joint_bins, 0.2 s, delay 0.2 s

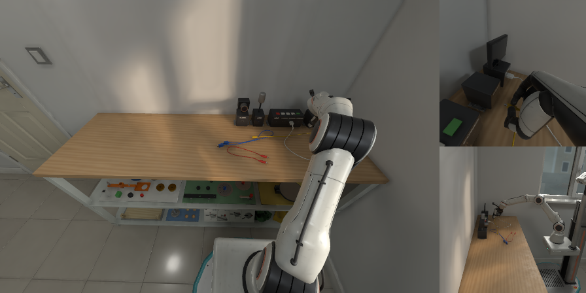R joints 25 38 73 -51 47 84, 768 -402 43, 39 2 -92, 0 -100 -2, 0, tips 26 53 155, 26 79 157, 9 64 89, -14 61 79, -31 59 72. Torso joints 365. Base. Camera 23 157 614, 71 2 -71, 3 -100 0

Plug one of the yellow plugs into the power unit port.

128 131 125 127 125 132 0 128 128 128 128 128 128 128 128 128 128 128 128 128 128 128 128 128 128 128
